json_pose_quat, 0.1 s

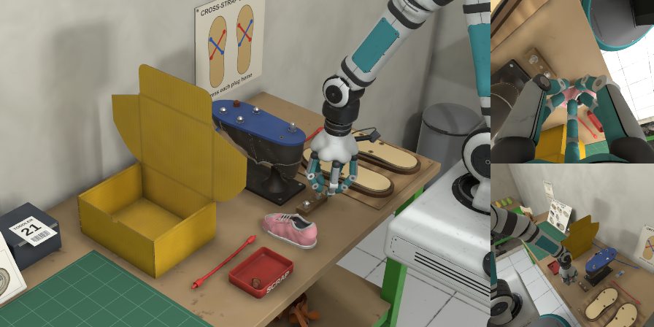R 418 11 941, 4 1 -100, -10 100 1, 26, tips 0 -21 147, 20 -6 147, 12 17 147, -12 17 146, -20 -7 146. Base. Camera -311 1224 1906, 52 -65 -55, -77 -64 3
{"arm": {"position": [0.418, 0.011, 0.941], "rotation": [0.019, -0.049, 0.999, 0.004], "gripper": 0.026, "thumb": [0.000, -0.021, 0.147], "index": [0.020, -0.006, 0.147], "middle": [0.012, 0.017, 0.147], "ring": [-0.012, 0.017, 0.146], "little": [-0.020, -0.007, 0.146]}, "base": [0.000, 0.000, 0.000]}

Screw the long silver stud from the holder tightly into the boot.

{"arm": {"position": [0.434, -0.034, 0.918], "rotation": [0.025, -0.019, 1.000, -0.003], "index": [0.020, -0.007, 0.147], "middle": [0.012, 0.017, 0.146]}}
